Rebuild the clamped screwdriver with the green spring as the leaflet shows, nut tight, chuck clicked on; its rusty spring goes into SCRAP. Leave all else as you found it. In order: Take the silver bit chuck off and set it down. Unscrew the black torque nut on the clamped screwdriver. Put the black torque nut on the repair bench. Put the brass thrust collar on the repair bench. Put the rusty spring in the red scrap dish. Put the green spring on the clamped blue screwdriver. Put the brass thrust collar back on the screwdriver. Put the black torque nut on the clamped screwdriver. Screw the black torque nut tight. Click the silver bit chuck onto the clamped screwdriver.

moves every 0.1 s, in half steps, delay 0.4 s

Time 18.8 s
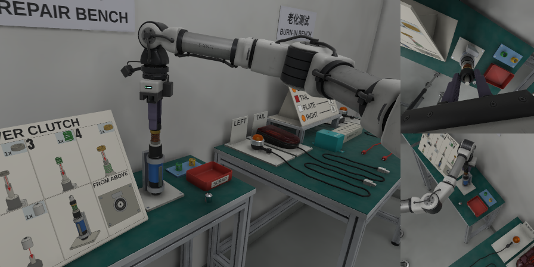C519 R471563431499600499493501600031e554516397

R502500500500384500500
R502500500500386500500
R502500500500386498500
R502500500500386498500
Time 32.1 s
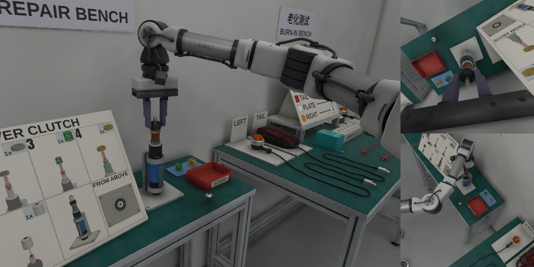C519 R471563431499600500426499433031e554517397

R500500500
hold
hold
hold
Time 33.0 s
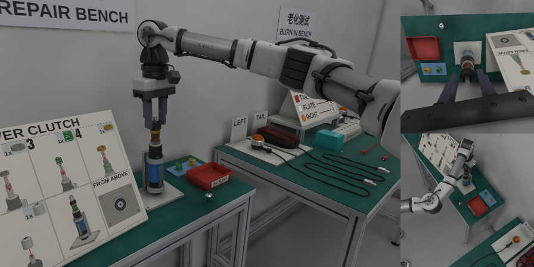C519 R471562431500600500437500422041e554517397

R502500500500614500500
R500500500500614500500
R498500500500614502500
R500500500500614502500
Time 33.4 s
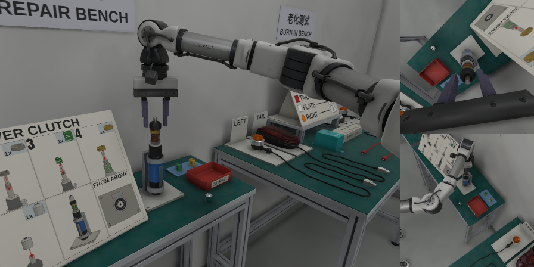C519 R471562431500600500400500494041e554517397

R502500500500616502500
R500500500500616500500
R500500500500614500500
R500500500500614502500
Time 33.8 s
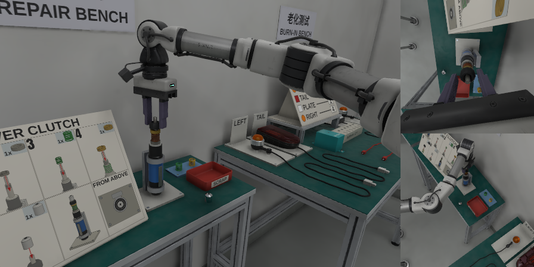C519 R471562431500600500429500571041e554516397

R500500500500614502500
R500500500500614502500e502502500
R500500500500614500500
R500500500500616500500
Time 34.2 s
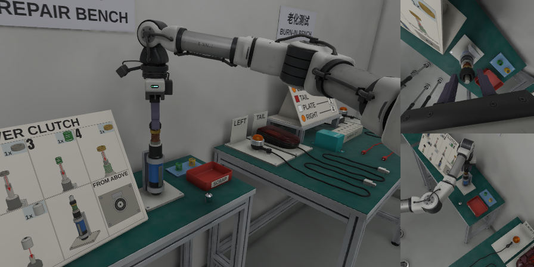C519 R471562431500600500507500600041e554515397

R500498500500616500500
R500500500500614502500
R500500500500614502500
R500500500500614500500
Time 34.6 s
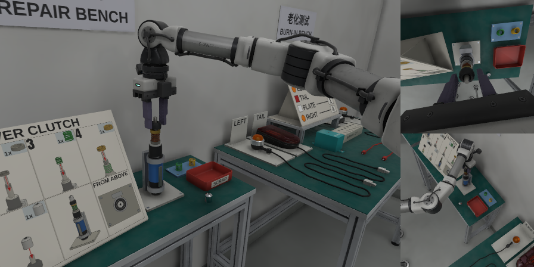C519 R471563431500600500580500561041e554515396

R500500500500614500500
R500500500500614500500
R500500500500608502460
R500500500500568502500
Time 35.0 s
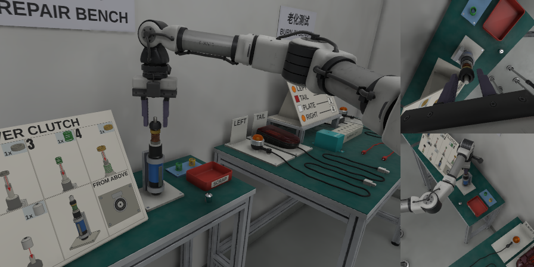C519 R471562431500600500598500480041e554513396

R500500500500524500500
hold
hold
R502500498500500500500
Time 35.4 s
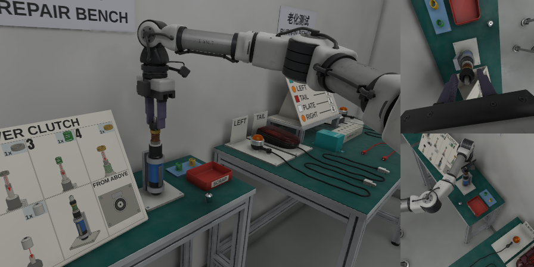C519 R471562431500600500555501416041e555512396

hold
hold
R500500500500452500500e500510502
R500500498500406498500
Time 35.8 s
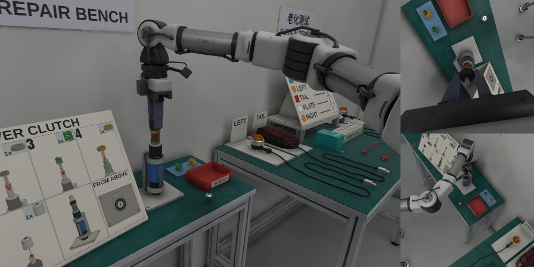C519 R471562431500600500551501414031e555512396

R500500498500386498500
R502500498500384498500
R502500498500384498500
R502500498500386498500
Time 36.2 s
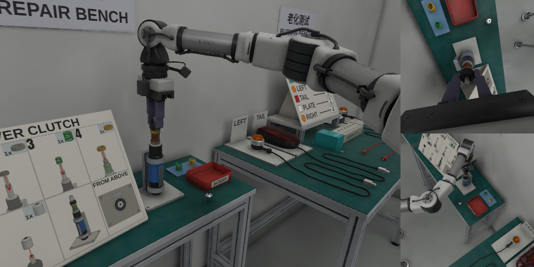C519 R471562431500600500576501435030e554513396

R502500498500386498500
R502500498500384496500
R502500498500384496500
R504500498502384498500
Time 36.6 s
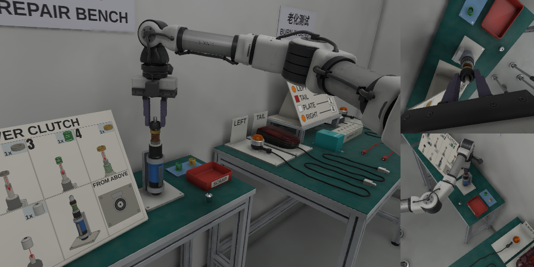C519 R471562431499600500599501515030e555514396

R504500498502384498500
R504500498502384496500
R504500498502386496500
R504500500500386498500
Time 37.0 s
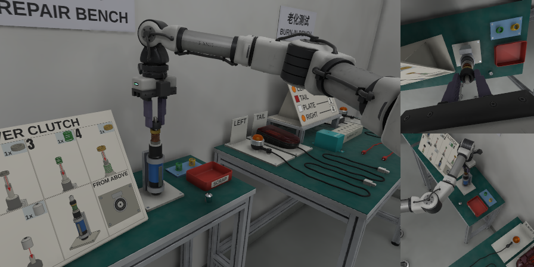C519 R471562431499600500554501584030e555515397

R504500500500384498500
R504498500502384498500
R504498500502384498500
R502498500502386498500
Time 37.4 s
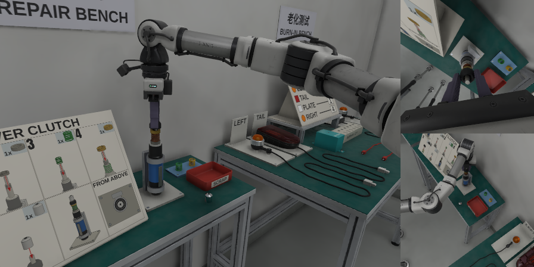C519 R471562431499600500473500596030e554516397

R502496500502386498500
R502496500500384498500
R502494502500384498500
R502494500502386498500
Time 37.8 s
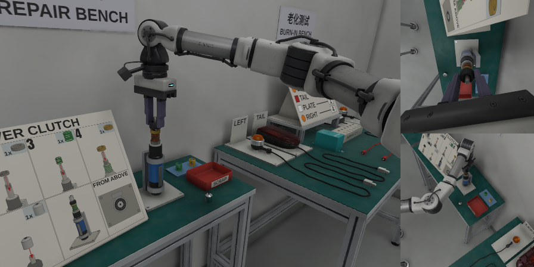C519 R471562431499600500409499543030e554516397

R502494500502386498500
R502494500502392498500
R500494500502432498500
R500500500500476498500
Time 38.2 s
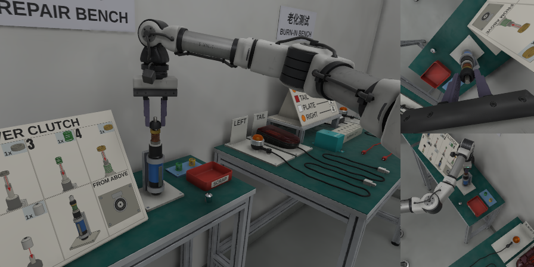C519 R471562431499600500408499460030e554517397

hold
hold
R500470500e494496498
R500442498e494476494
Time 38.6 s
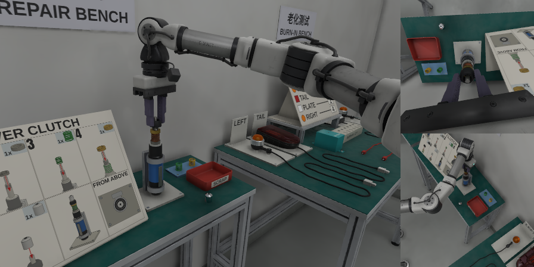C519 R471561431500600500440500420030e554516397

R505434488e504468494
R512442473500502500500
R524468448500516500500e542472501
R534496423498536500500e562474503
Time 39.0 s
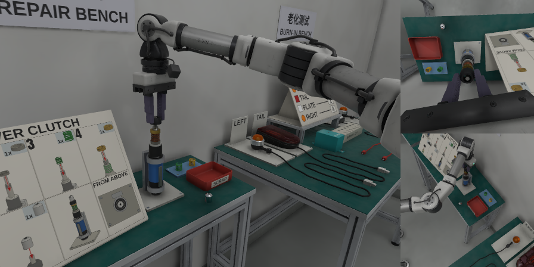C519 R471555431500600500440500420030e553514396

R538524415498562500500e568486503
R534544421498584500500
R528568440498592500500
R521584458498594500500
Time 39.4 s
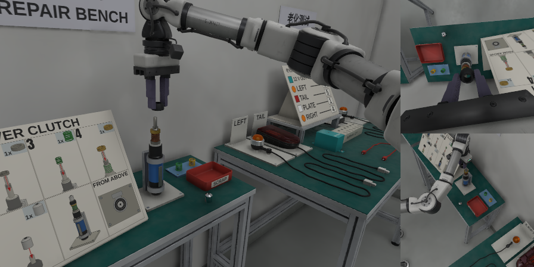C519 R476548420500600501430501428030e561508396

R512594475498596502500
R503596490500594502500
R502596498500594500500
R502596500500592500500
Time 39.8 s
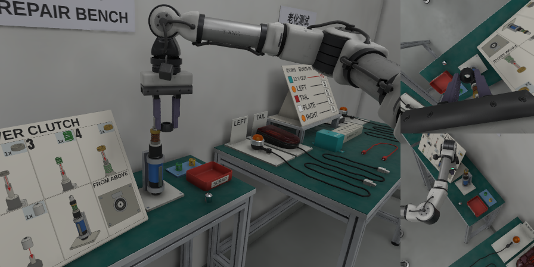C519 R482561407500600501401500485030e571510397

R500602500500578502500
R500606500500560502500
R500608500500536500500
R500606500
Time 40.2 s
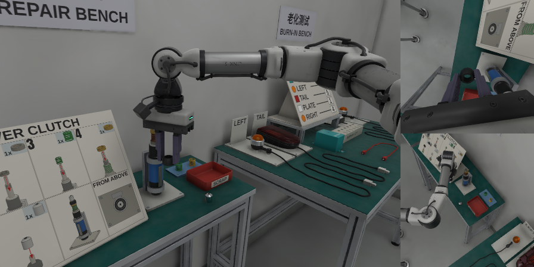C519 R483582406501600500415500552030e572517398

R500590498
R502568498
R502546500
R500530502500500502516
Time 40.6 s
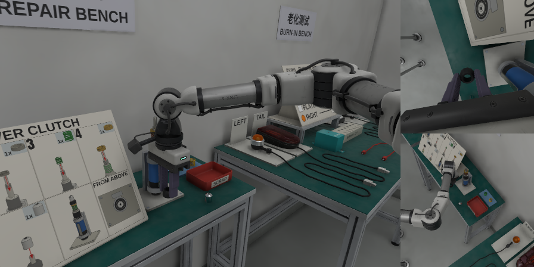C519 R482605406500600500433500575030e571528399

R500514500
R500506500
hold
hold
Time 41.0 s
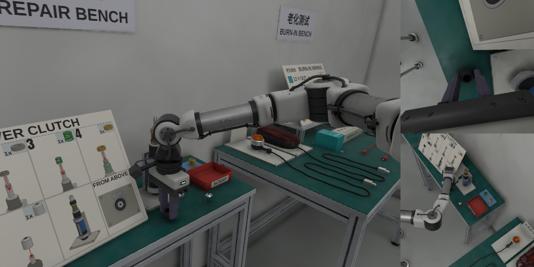C519 R482616406500600500433500574030e570534399

hold
hold
hold
hold
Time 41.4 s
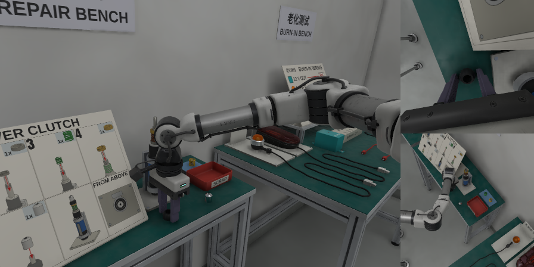C519 R482617406500600500433500574046e570535399

R500470500
R500438500500504500500
R498420500495526508500
R496416502487552519500e544484499
R494422506486570527500e560498496
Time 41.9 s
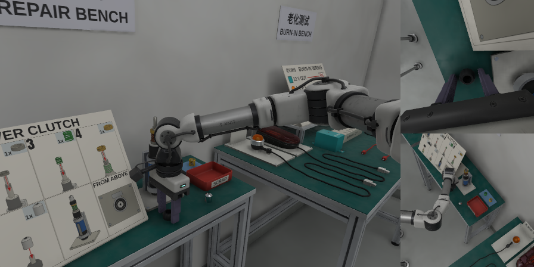C519 R482616406500600500433500574046e570533399

R495430510488578531500
R493434513493582535500
R493434517497584536500
R496434520503584536500
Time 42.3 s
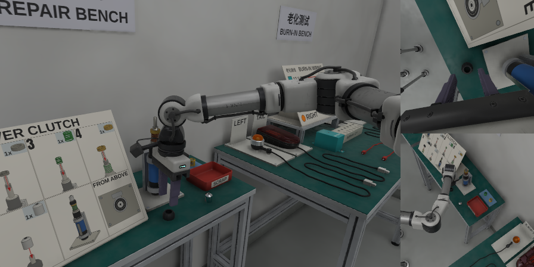C519 R482599406490599496455499589046e579529398

R498434522509582535500e551484486
R500432522512582533500e533482489
R502430524516580531500e508478495
R498424530516564523500
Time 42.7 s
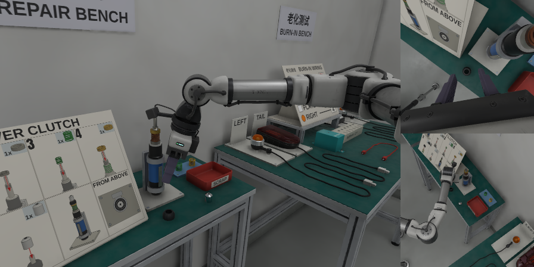C519 R481584409464593506515499599046e593526396

R491426539513544515500
R478452550506524506500
R466482557
R460506553
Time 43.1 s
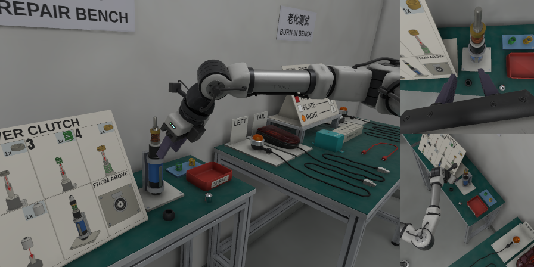C519 R481569415457581540567500574046e596522394

R463518547
R471518536502500502500
R480516526502500502460
R487508513500500500460
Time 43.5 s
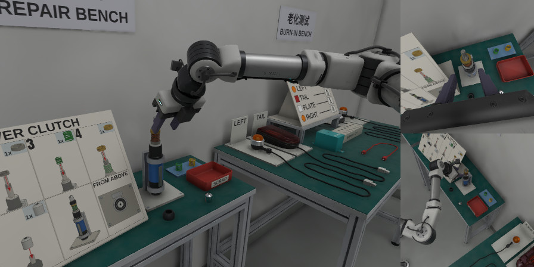C519 R476561425460578549578500563046e588519396

R496502506500500500460
hold
hold
R500500500500500500466
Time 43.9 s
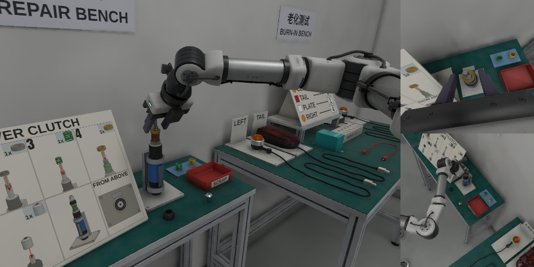C519 R470564432460577549578500563046e583522398

hold
hold
hold
hold
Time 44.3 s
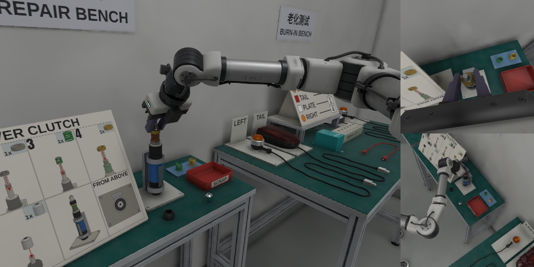C519 R470564433460577549578500563027e584522397

R500472500
R500442500
R502422498
R508424493
R529444484
R554472470
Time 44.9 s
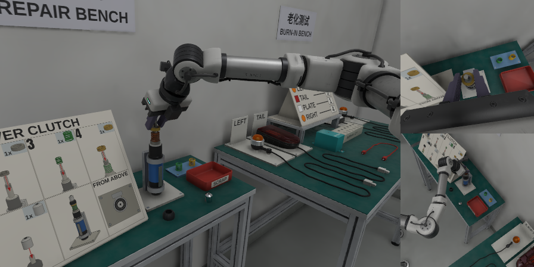C519 R470558433460577549578500563027e583519397

R573502458500502500500
R583526454500504500500
R575556458498504498500
R558580468498504498500
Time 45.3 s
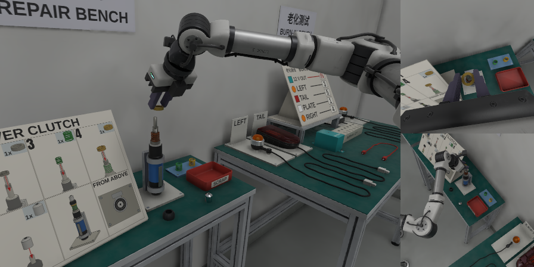C519 R476547429460577550578500563027e589513395

R535598479500506500500
R517608489
R506610496498504500500
R504610500498504500500
